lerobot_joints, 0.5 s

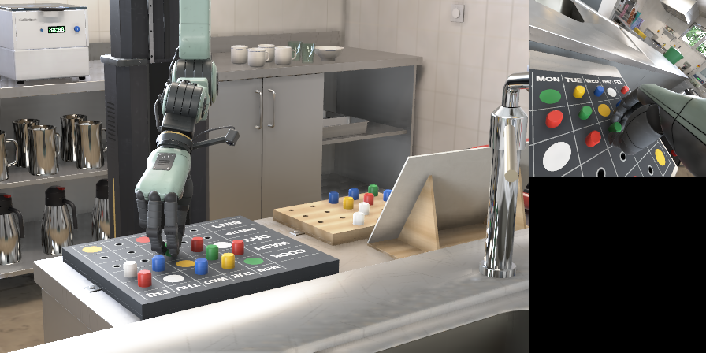R joints 33 9 89 -11 -61 19, 553 -329 24, 3 -1 -100, 64 -77 3, 16, tips 20 39 148, 31 75 150, 7 73 149, -14 51 67. Torso joints 784. Camera 1855 -1032 511, -80 55 -24, 57 82 1
{"j1.pos": 33.4, "j2.pos": 9.2, "j3.pos": 88.9, "j4.pos": -10.8, "j5.pos": -61.0, "j6.pos": 19.0, "grip.pos": 14, "thumb_x.pos": 19.7, "thumb_y.pos": 39.1, "thumb_z.pos": 147.7, "index_x.pos": 30.7, "index_y.pos": 74.7, "index_z.pos": 149.7, "middle_x.pos": 6.9, "middle_y.pos": 73.3, "middle_z.pos": 149.4, "ring_x.pos": -13.6, "ring_y.pos": 51.4, "ring_z.pos": 66.9, "t1.pos": 784.3}

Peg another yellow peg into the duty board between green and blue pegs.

{"j1.pos": 30.4, "j2.pos": 6.9, "j3.pos": 98.4, "j4.pos": -12.2, "j5.pos": -68.6, "j6.pos": 20.7, "grip.pos": 26, "thumb_x.pos": 19.7, "thumb_y.pos": 32.1, "thumb_z.pos": 148.7, "index_x.pos": 30.7, "index_y.pos": 80.4, "index_z.pos": 149.7, "middle_x.pos": 8.2, "middle_y.pos": 80.9, "middle_z.pos": 149.4, "ring_x.pos": -13.5, "ring_y.pos": 49.1, "ring_z.pos": 77.4, "t1.pos": 784.4}
